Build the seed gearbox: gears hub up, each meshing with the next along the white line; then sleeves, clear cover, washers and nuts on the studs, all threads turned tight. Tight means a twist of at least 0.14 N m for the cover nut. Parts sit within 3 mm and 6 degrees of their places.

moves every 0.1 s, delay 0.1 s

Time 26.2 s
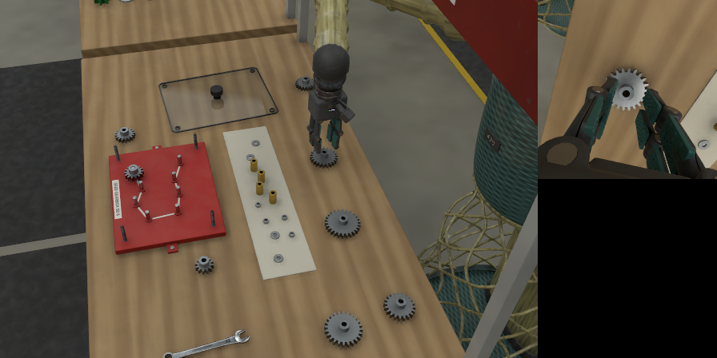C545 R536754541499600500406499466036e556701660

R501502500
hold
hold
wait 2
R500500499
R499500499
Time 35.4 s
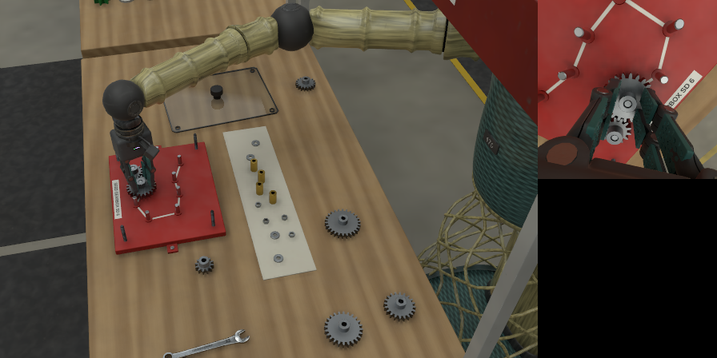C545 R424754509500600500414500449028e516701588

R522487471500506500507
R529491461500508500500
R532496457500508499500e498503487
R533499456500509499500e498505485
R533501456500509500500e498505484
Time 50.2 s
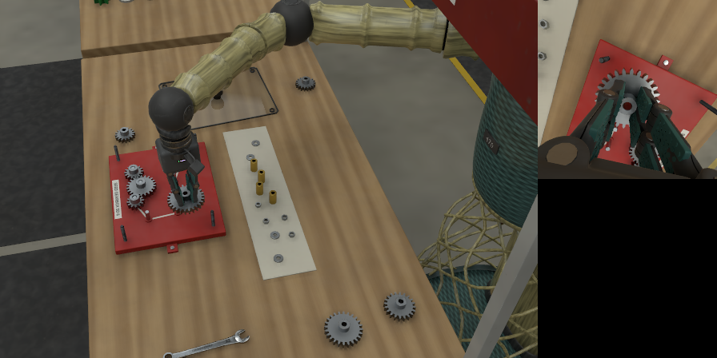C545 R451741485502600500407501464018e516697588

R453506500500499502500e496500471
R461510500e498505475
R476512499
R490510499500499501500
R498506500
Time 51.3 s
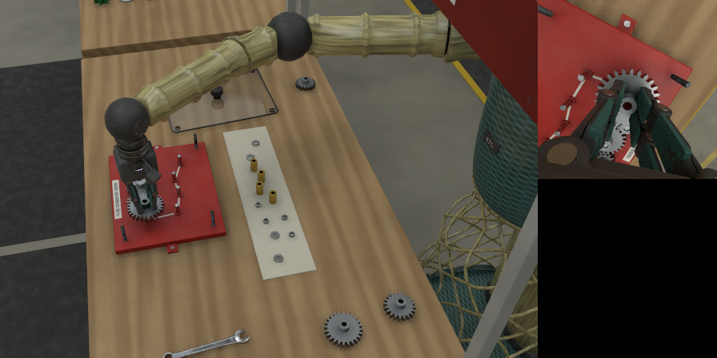C545 R431748485500600500407500462018e514698573

R501503498
R501503499
R501503500
R501503500
R501504500
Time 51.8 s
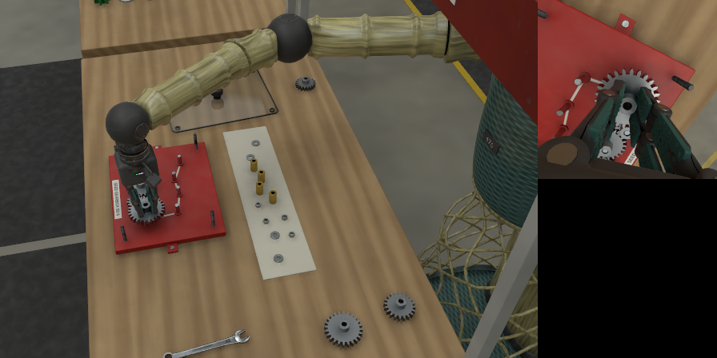C545 R431750485500600500407500464018e514699573

R501505499
R501504499
R501503499
R501503499
R501504499
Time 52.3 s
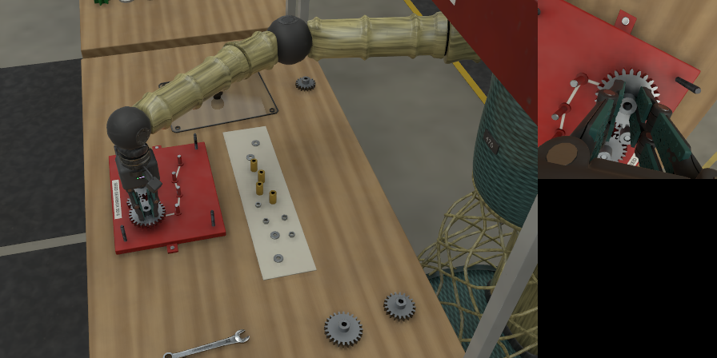C545 R431753485500600500407500464018e514701573

R501504499
R501503499
R501503499
R501504499
hold
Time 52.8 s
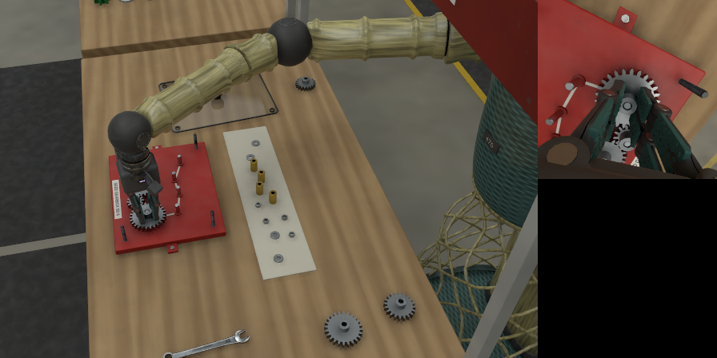C545 R431756485500600500407500464018e514702573

hold
R501501500500500500510
R501500500
hold
R500498500
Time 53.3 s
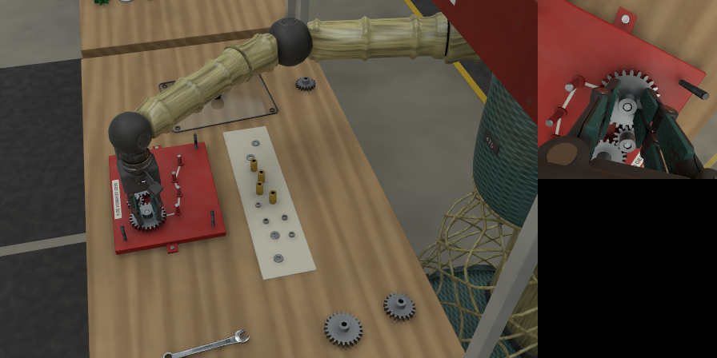C545 R431756485500600500407500464028e514702573

R500493500
R502486499
R512478495
R525474490500501500507
R538480484500502500500
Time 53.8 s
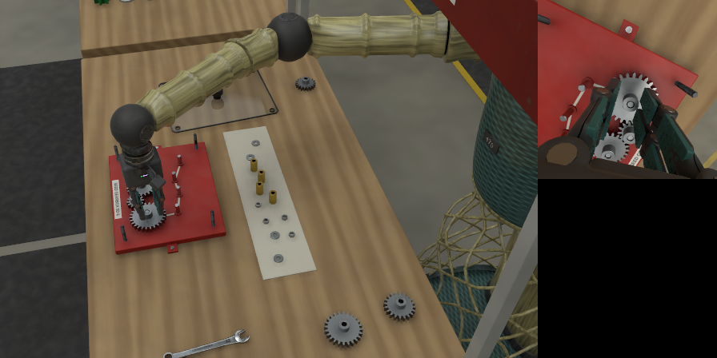C545 R435749483500600500407500464029e514699574

R547490480500502499500e501501511
R551497479500502499500e501507509
R551500478500502499500
R552500478500502499500
R552499478500502499500
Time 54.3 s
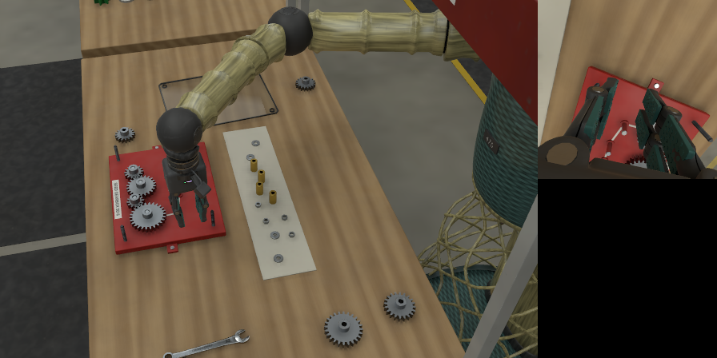C545 R461745473499600500405499468036e515699580

R552499478500503499500e500504498
R551500478e500508495
R551500478500502499500
R551500478500502499500
R552500477500502499500
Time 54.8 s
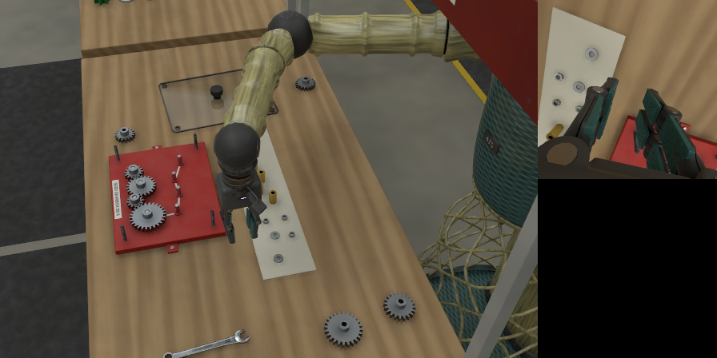C545 R489745461499600500404499472036e515701579

R552500477500502499500e499506485
R552500478500502499500e499507481
R552500478500502499500e499504479
R551500478500503499500e499501478
R551500478e500504473
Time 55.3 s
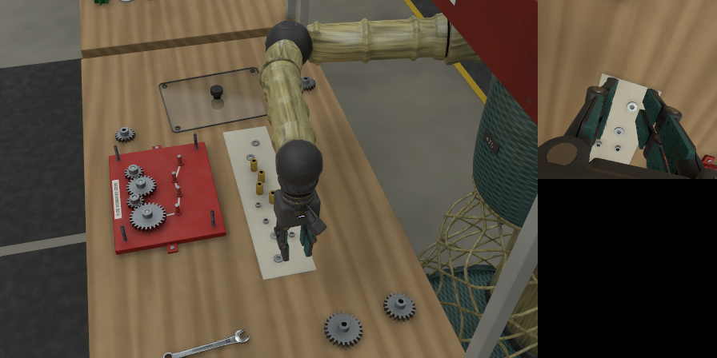C545 R517745449499600500403499476036e514702570

R551500479500502499500
R551500478500502499500
R551499478500502499500e501501469
R551499478500502499500e503504465
R550502479500502500500e504504465
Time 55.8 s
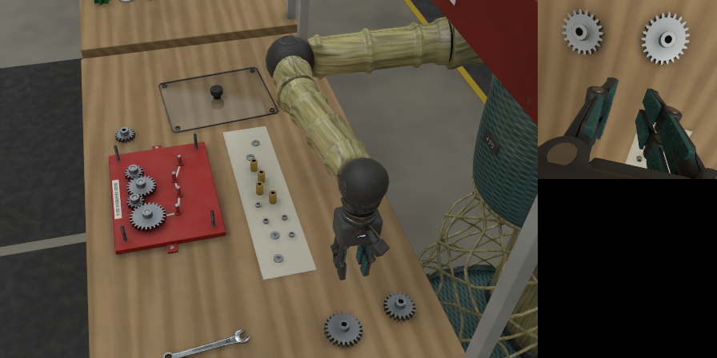C545 R545745437500600500402500480036e514703555

R548505479500502500500e505506466
R543515482500502499500
R533523486500502499500
R519522492
R508516497
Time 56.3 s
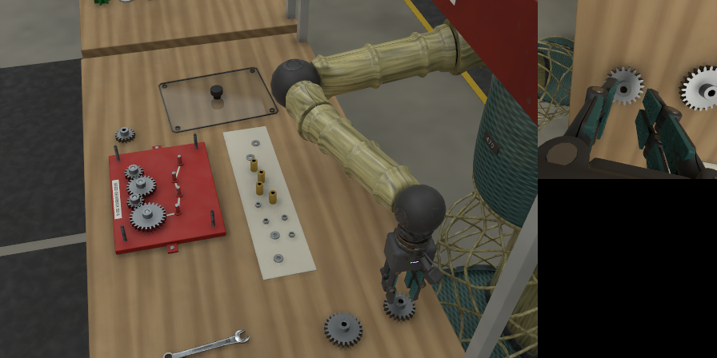C545 R567753427500600500401500484036e517707537

R502508500
hold
hold
R500506500
R499511500
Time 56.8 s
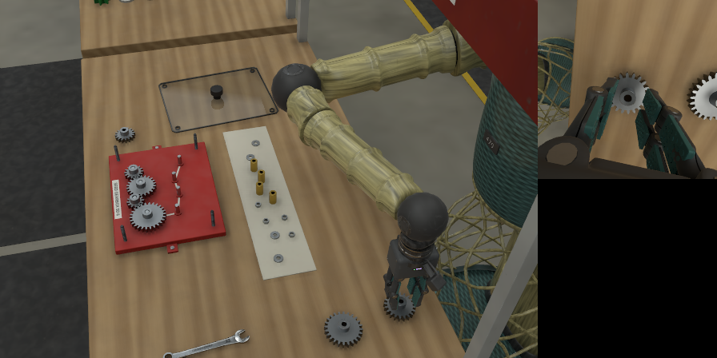C545 R568756427500600500401500484036e518710536

R499513500e501510502
R500512500500501500500e501510502
R501508501e501506501
R500502500
hold
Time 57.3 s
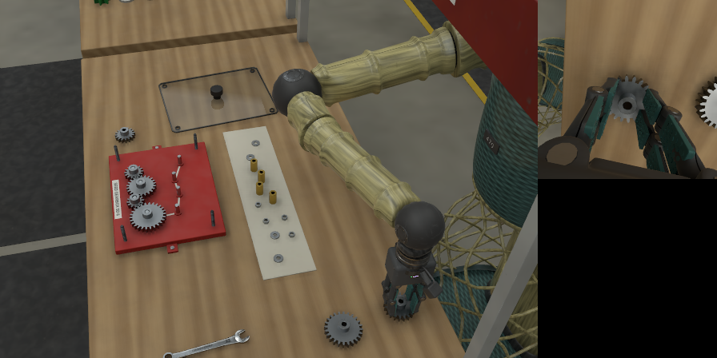C545 R568762427500600500401500485036e518714537

R500500500500500500478
hold
hold
hold
hold
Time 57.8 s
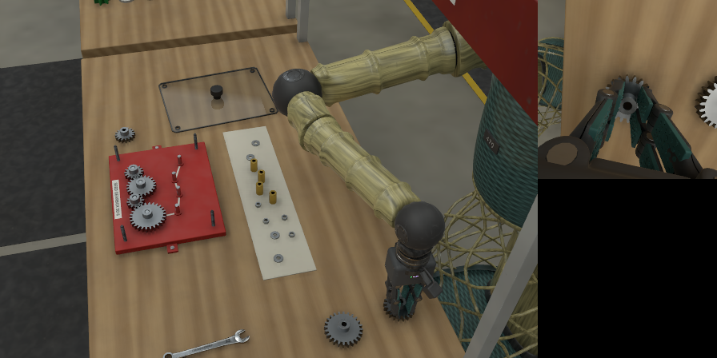C545 R568762427500600500401500485020e518714537

R500500500500500500491
hold
hold
hold
R500493500
R500485500
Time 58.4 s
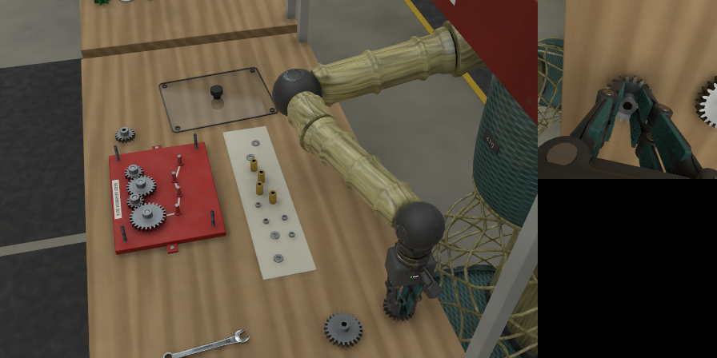C545 R568762427500600500401500485019e518714537

R497473501
R493463504500499500500e496481505
R481461510e495480513
R470467516500499500500e493470524
R461479521500498500500e492464535
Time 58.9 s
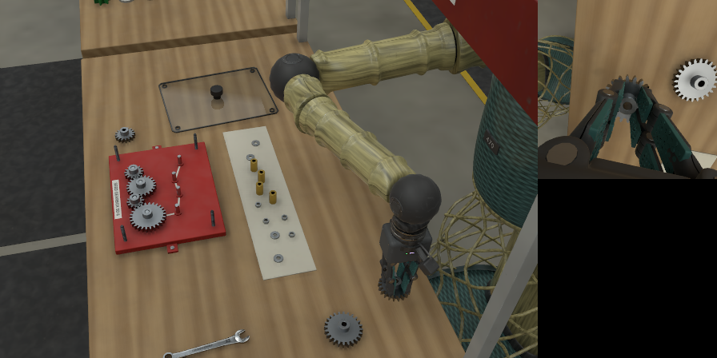C545 R562745430500600500401500484019e516705540

R456490524
R454497524500498500500
R453499524501498500500
R454500524501498500500
R455499524500498501500e500503533
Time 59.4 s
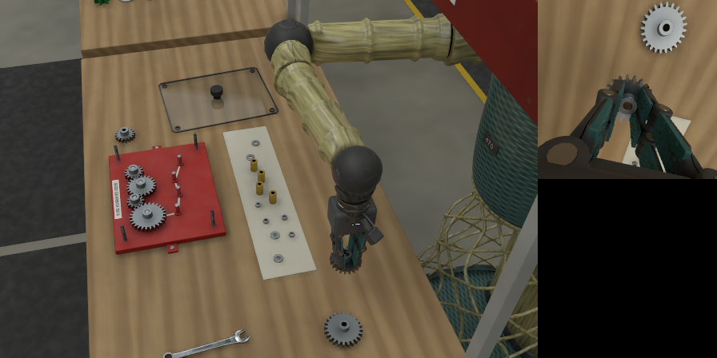C545 R540741442501600500402501480019e513695559

R454499524500498501500
R454500524500498500500
R454499524500498500500
R454498524500498501500e502499523
R455499524500498501500e503501522
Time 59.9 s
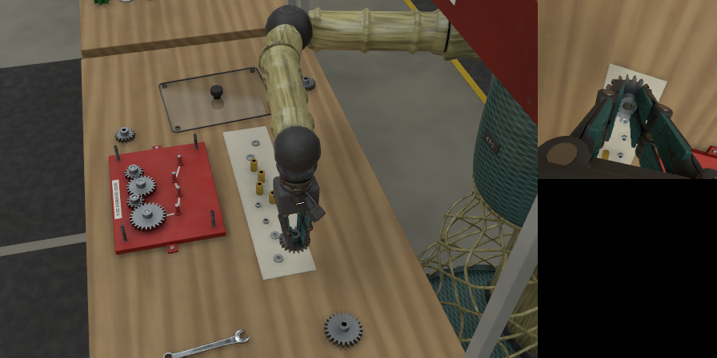C545 R512741457501600500403501476019e514695576

R455500524500498501500e503501521
R454499524500498501500
R454501524
R453498524500498501500
R454499524e502500511
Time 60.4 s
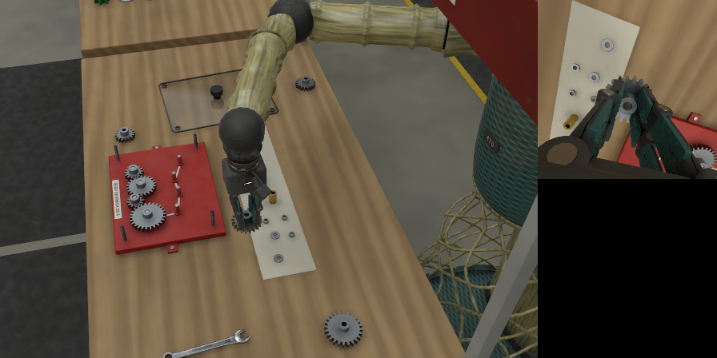C545 R486741470500600500404500473019e515695586

R455499524500498501500
R454500524500498500500
R453499524500498500500
R455502523500498501500
R460507520500498501500
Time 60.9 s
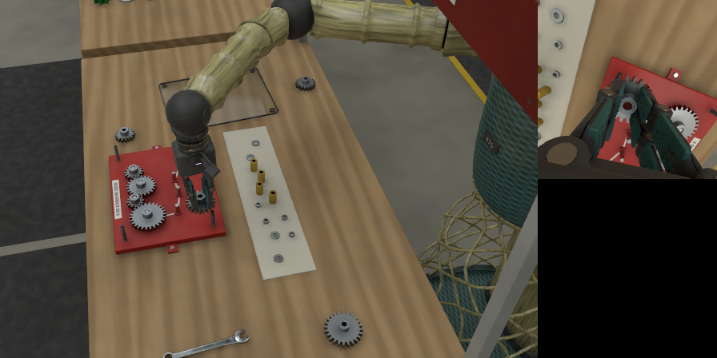C545 R460741484501600500405501469019e516694591

R467512517e500508498
R479513510501499501500
R491512504
R499507500
hold
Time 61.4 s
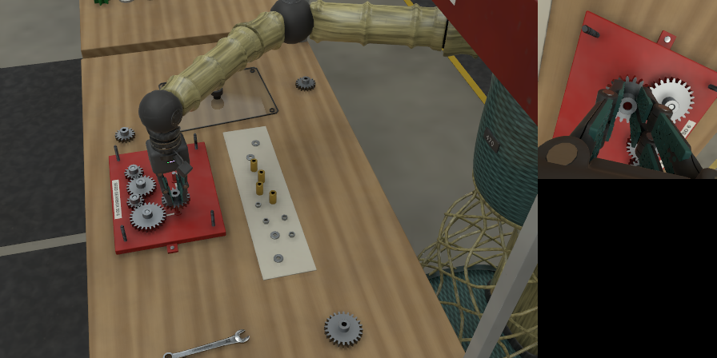C545 R447748491501600500406501467019e516697590

R501499499
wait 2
R501500499500499500500
R501501498499497500500
R500503498
R500504499
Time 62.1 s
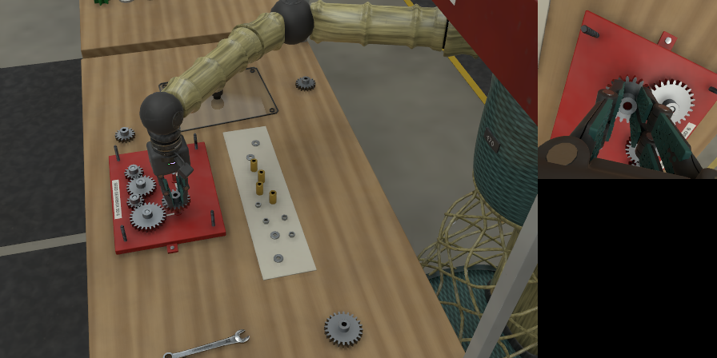C545 R448748490500600500406500465019e516697590

R501504500
R501503500
R500503500
R500504499
R500505499
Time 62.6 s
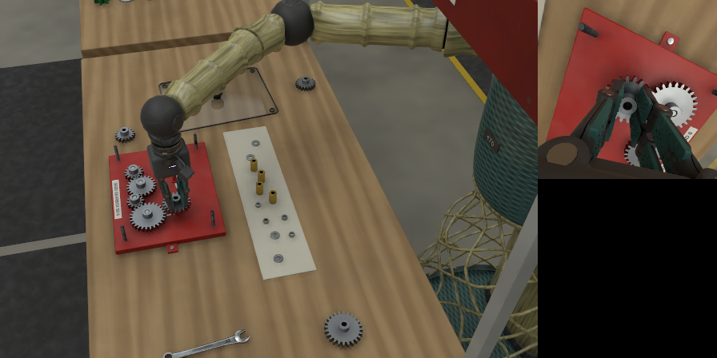C545 R448750490500600500407500464019e516698590

R501503499
R501503499
R500504499
R500504499
R501504499
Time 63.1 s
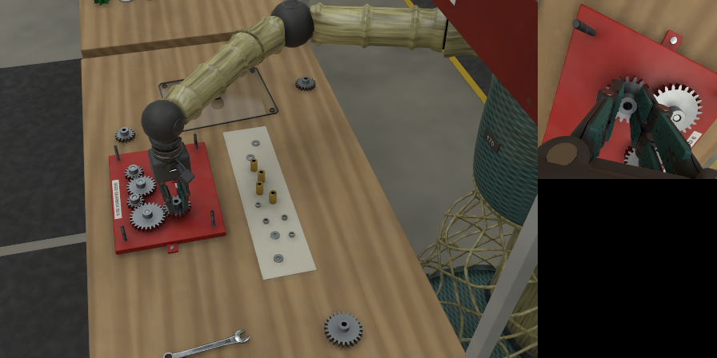C545 R447754490500600500407500464019e516700590

R501504499
R500504499
R500504499500500500500
R501504499
hold
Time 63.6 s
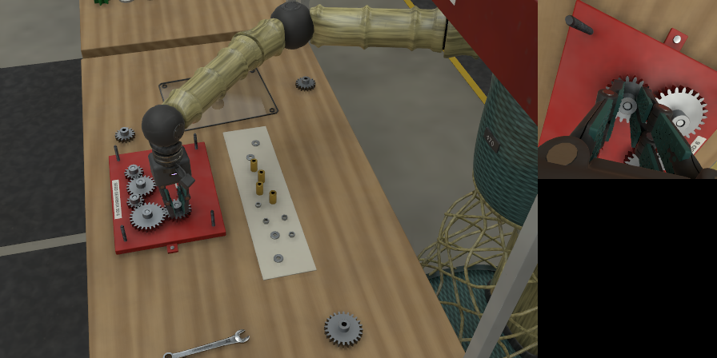C545 R447756490500600500407500464019e516700589

hold
R500502500500500500510
R501500500500500500508
hold
R500498500
